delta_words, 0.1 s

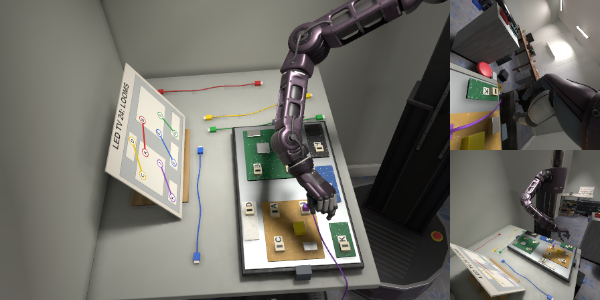R 186 877 492, -1 88 -47, 78 -29 -56, 18, tips 13 18 104, 13 61 105, 5 37 63, -8 34 56, -18 33 50. Base. Camera 1040, -5 78 63, 100 6 0

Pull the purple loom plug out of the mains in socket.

R left 1 down 12 away 3 tipaway 3 ccw 7 tipleft 7t500500500i500500500m500500500r500500500l500500501 B500500500
